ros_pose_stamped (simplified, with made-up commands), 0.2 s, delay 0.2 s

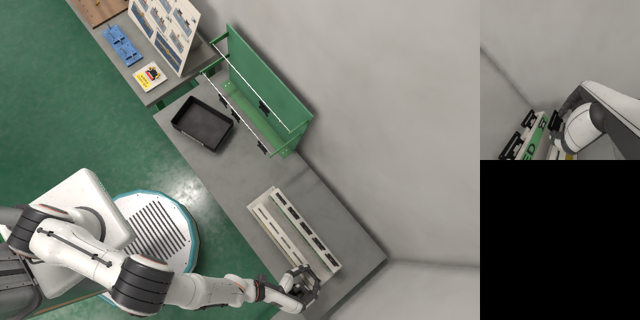R 573 -575 77, 90 -3 -44, -3 -100 0, 18, tips 22 38 176, 21 93 178, 9 62 95, -14 59 84, -31 58 76. Base. Camera 434 -340 1186, 18 22 -96, 79 -61 0
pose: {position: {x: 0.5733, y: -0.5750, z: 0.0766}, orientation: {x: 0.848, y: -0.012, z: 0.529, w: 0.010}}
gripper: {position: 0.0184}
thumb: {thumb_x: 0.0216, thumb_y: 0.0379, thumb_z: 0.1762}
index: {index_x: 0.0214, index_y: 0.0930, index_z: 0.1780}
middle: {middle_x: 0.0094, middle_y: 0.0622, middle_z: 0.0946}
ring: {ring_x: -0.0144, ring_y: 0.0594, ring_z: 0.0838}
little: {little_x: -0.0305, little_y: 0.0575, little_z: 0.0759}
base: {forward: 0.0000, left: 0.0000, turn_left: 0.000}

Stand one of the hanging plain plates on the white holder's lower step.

pose: {position: {x: 0.5743, y: -0.5737, z: 0.0764}, orientation: {x: 0.848, y: -0.012, z: 0.529, w: 0.010}}
gripper: {position: 0.0032}
thumb: {thumb_x: 0.0218, thumb_y: 0.0429, thumb_z: 0.1750}
index: {index_x: 0.0225, index_y: 0.0879, index_z: 0.1770}
middle: {middle_x: 0.0093, middle_y: 0.0623, middle_z: 0.0945}
ring: {ring_x: -0.0142, ring_y: 0.0594, ring_z: 0.0839}
little: {little_x: -0.0295, little_y: 0.0570, little_z: 0.0765}
